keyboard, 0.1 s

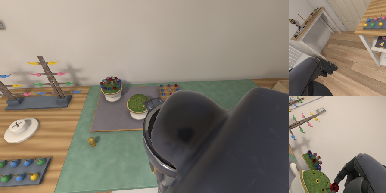R 15 496 461, -31 56 77, -60 -74 31, 7, tips 15 31 124, 15 62 125, 6 44 71, -10 41 63, -21 40 56. L -559 344 -272, 0 100 0, 87 0 -50, 96, tips 15 12 123, 21 -106 124, 4 -106 125, -13 -107 122, -28 -104 102. Base. Head -60 43. Camera 638, 0 68 73, 100 0 0

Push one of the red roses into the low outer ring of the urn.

R> f3 w1 x3
